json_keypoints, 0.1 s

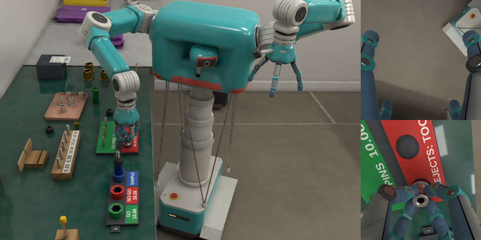R 551 -122 48, 0 0 -100, 63 77 0, 14, tips 0 -14 122, 13 0 122, 0 13 122, -14 0 123. L 479 328 321, 0 0 -100, 0 -100 0, 126, tips 0 73 123, 73 0 123, 0 -73 123, -73 0 123. Base. Camera 1538 349 820, -81 -23 -54, -31 95 5
{"right": {"points": [550.8, -121.6, 167.5, 540.4, -135.1, 47.6, 561.6, -109.1, 47.5], "thumb": [0.0, -13.5, 122.2], "index": [13.4, 0.0, 122.4], "middle": [0.0, 13.4, 122.5], "ring": [-13.5, 0.0, 122.6]}, "left": {"points": [479.1, 327.6, 441.1, 478.9, 254.6, 321.1, 478.9, 400.7, 321.1], "thumb": [0.0, 72.7, 123.1], "index": [72.8, 0.0, 123.1], "middle": [0.0, -72.8, 123.1], "ring": [-72.8, 0.0, 123.1]}, "base": [0.0, 0.0, 0.000]}

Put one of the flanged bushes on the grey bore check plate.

{"right": {"points": [551.6, -121.6, 163.0, 545.6, -129.8, 43.0, 558.2, -114.3, 43.0], "thumb": [0.0, 1.2, 113.5], "index": [-8.5, 0.0, 108.7], "middle": [0.0, -8.5, 108.6], "ring": [9.2, 0.0, 107.9]}}
